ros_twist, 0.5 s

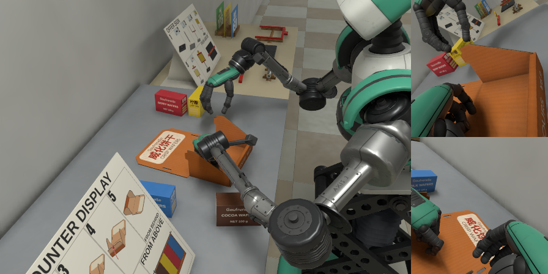R 488 -84 113, 0 30 -95, 88 45 14, 28, tips 15 25 124, 21 69 125, 4 69 126, -13 69 122, -27 71 109. L 469 41 7, 2 -26 -97, -40 89 -24, 29, tips 16 -17 107, 16 -77 108, 6 -44 74, -10 -41 66, -21 -39 60. Base. Camera 271 911 683, 21 -81 -55, -97 -24 -1

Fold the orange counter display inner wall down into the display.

right_twist: {linear: {x: 0.004, y: 0.009, z: -0.034}, angular: {x: -0.02, y: -0.01, z: 0.00}}
right_gripper: {position: 0.028}
right_thumb: {thumb_x: 0.000, thumb_y: 0.000, thumb_z: 0.000}
right_index: {index_x: 0.000, index_y: 0.000, index_z: 0.000}
right_middle: {middle_x: 0.000, middle_y: 0.000, middle_z: 0.000}
right_ring: {ring_x: 0.000, ring_y: 0.000, ring_z: 0.000}
right_little: {little_x: 0.000, little_y: 0.000, little_z: 0.000}
left_twist: {linear: {x: 0.000, y: 0.000, z: 0.000}, angular: {x: 0.00, y: 0.00, z: 0.00}}
left_gripper: {position: 0.033}
left_thumb: {thumb_x: 0.000, thumb_y: 0.000, thumb_z: 0.000}
left_index: {index_x: 0.000, index_y: 0.000, index_z: 0.000}
left_middle: {middle_x: 0.000, middle_y: 0.000, middle_z: 0.000}
left_ring: {ring_x: 0.000, ring_y: 0.000, ring_z: 0.000}
left_little: {little_x: 0.000, little_y: 0.000, little_z: 0.000}
cmd_vel: {linear: {x: 0.000, y: 0.000}, angular: {z: 0.000}}
